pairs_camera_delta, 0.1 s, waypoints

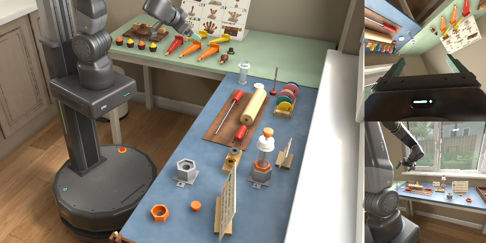R 24 -356 1375, 49 10 87, -58 -71 41, 110. Camera 852, 0 -81 -58

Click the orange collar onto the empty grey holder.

position x=+8 y=+49 z=-53 rotation rx=-15.1 ry=-0.5 rz=-7.9
